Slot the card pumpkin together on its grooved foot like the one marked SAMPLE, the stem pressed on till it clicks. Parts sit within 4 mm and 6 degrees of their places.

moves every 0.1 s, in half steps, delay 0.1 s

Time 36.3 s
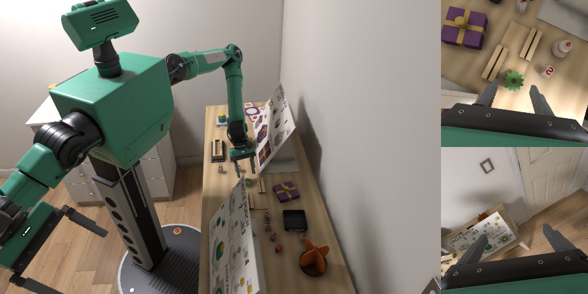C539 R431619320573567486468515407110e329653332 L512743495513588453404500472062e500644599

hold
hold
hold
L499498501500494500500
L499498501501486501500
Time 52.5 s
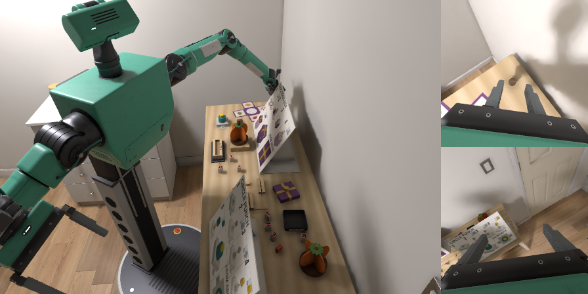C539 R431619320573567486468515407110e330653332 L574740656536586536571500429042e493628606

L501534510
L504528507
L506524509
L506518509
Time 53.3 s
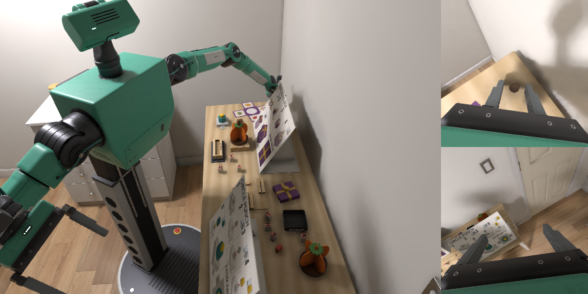C539 R431619320573567486468515407110e330653332 L576752659536586537571500430042e498642601

hold
hold
L499498499500500497460
L499498499499500499460
L497496500500500500468
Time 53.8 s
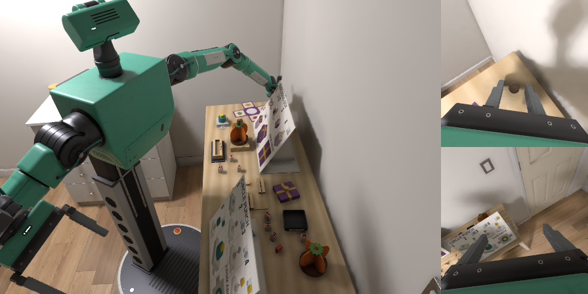C539 R431619320573567486468515407110e330653332 L576752659536586537571500430032e498643601

hold
hold
hold
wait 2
L499468499500502500500
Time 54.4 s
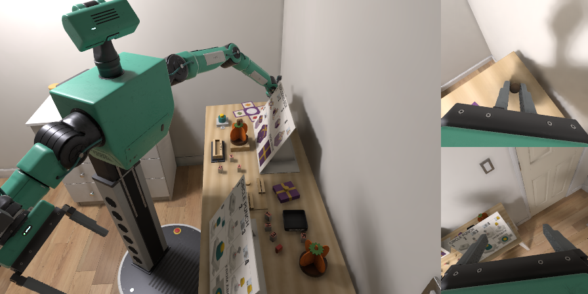C539 R431619320573567486468515407110e330653332 L576752659536586537571500430019e498643601

L497436494500506500500
L493408487500508500500
L490396479500510500500
L492390474497512500500
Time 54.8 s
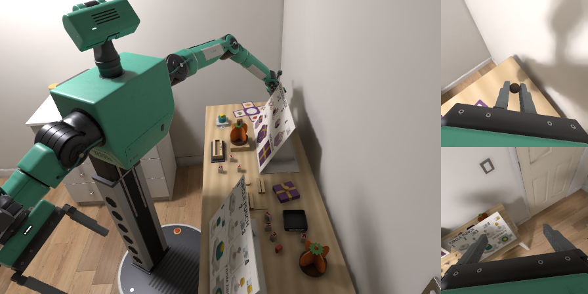C539 R431619321573567486468515407110e330653332 L576741658538586536568500427019e494630605

L493392470497512500500e449418527
L492392469500512500500e439428526
L491392470500512500500e439432520
L491392470499512501500
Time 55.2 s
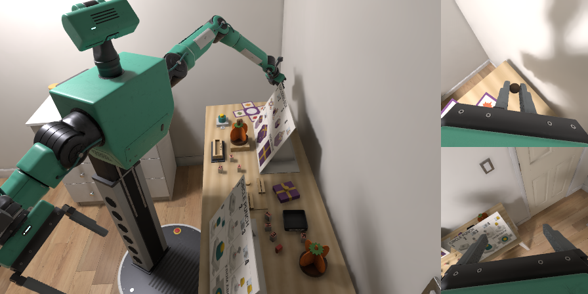C539 R431619320573567486468515407110e329653332 L575717652541585532562500421019e483612612

L489394466499512501500
L489400452499512499500
L485410436499514499500
L483424422499514501500
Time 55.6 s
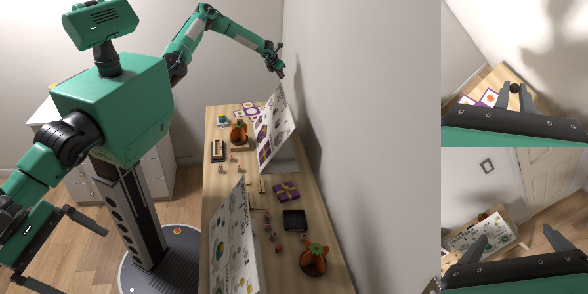C539 R431619321573567486468515407110e330653332 L572694644544585528555500416019e471598614

L480434411499512501500
L479442406499512501500e462462495
L479448403500512500500e466470497
L480464396500512500500
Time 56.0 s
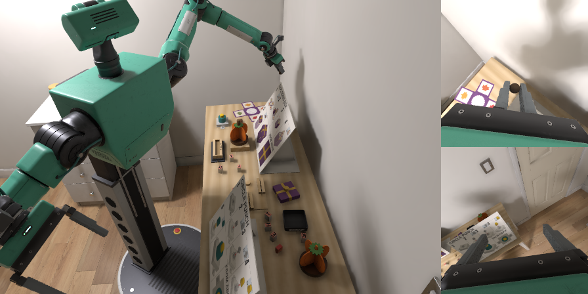C539 R431619320573567486468515407110e330653332 L568680626546586524546500411019e462588613

L480482391499512501500
L480494391499512501500
L482498389497512500500
L482500389499512499500
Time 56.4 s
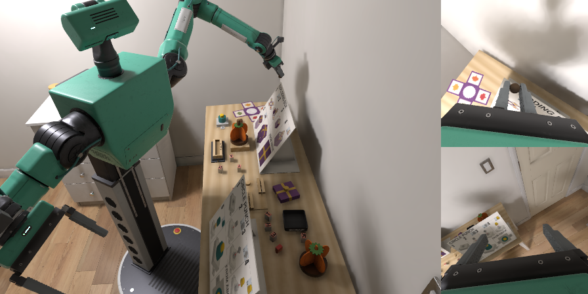C539 R431619320573567486468515407110e329653332 L564675602547586520538501408019e459584613

L482500389500514500500
L483498391499514501500
L486498391499512501500
L488500389500512500500
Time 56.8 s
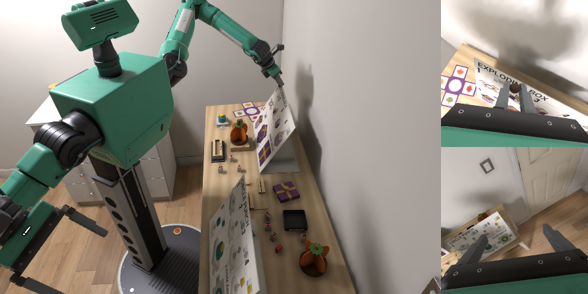C539 R431619320573567486468515407110e329653332 L560674578549586515529500404019e462586613

L488500389500512500500
L488500389500512500500
L490500390499512499500
L492498388499512499500
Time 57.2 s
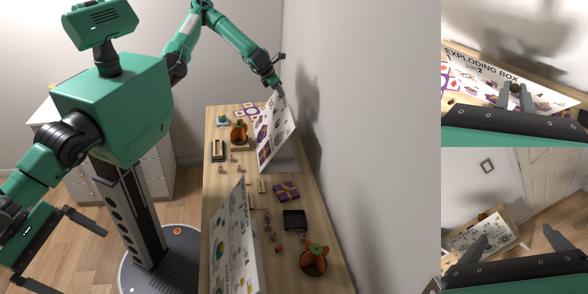C539 R431619320573567486468515407110e329653332 L558675554550586511521501402019e472595613

L493498390500512500500
L493500390500512500500
L495502388500512500500
L496502390500512500500
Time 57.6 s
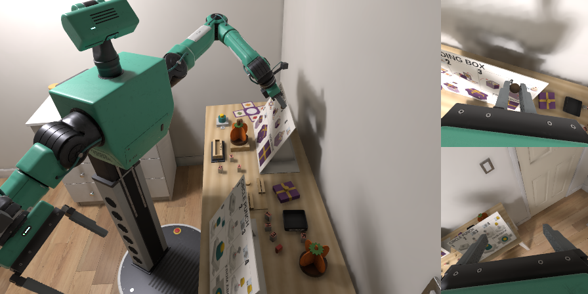C539 R431619320573567486468515407110e329653332 L556675529551586506512500401019e489613609

L496506390500512500500
L497516391500512500500e580604419
L499524392500512500500e572590413
L500528394499512499500
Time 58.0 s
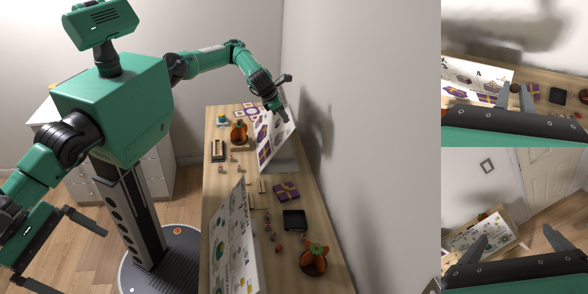C539 R431619320573567486468515407110e330653332 L555677505551586502503500400019e507639594

L499532395499512499500
L500534397499514499500
L502534395500514500500
L503534397500512500500
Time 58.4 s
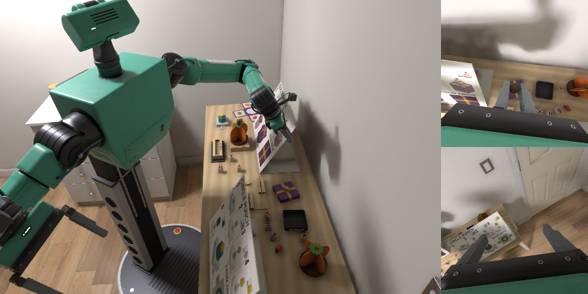C539 R431619320573567486468515407110e329653332 L555684481551586497493500400019e519655574

L503532397499512499500
L506532397499512499500
L506532397499512499500
L506532397499512499500
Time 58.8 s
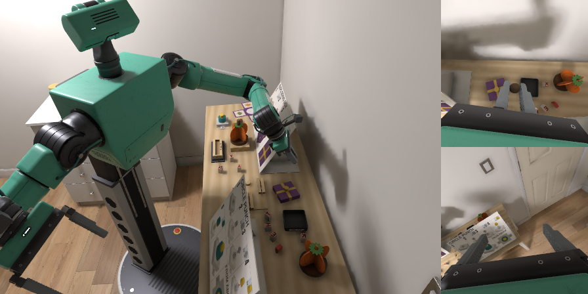C539 R431619320573567486468515407110e329653332 L556691458551586492484500401019e525665553

L509532397499512499500
L510532398500512500500
L510532398499512501500
L513532398497512500500
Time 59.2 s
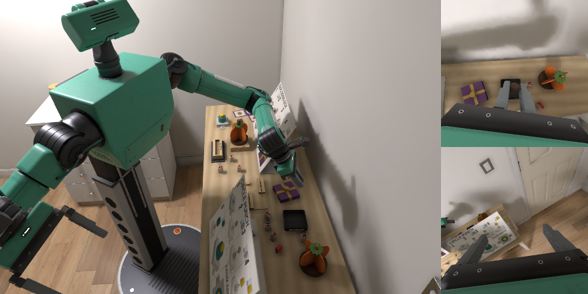C539 R431619320573567486468515407110e329653332 L558699434550586488476501403019e527670532

L514530400499512499500
L514532400499512499500
L517532400497512500500
L517534403497514500500
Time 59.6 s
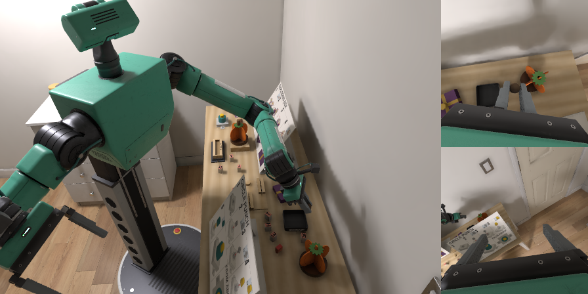C539 R431619320573567486468515407110e329653332 L561706411549586484467501406019e526672512

L514540414499512499500e488492422
L512546441499510499500e497482445
L509546469497508500500e499486470
L506528492e499496487
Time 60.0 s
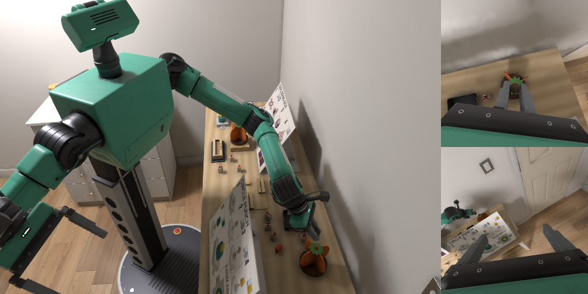C539 R431619320573567486468516407110e330653332 L563716392547586480459501409019e524670496

hold
L499500504
hold
hold
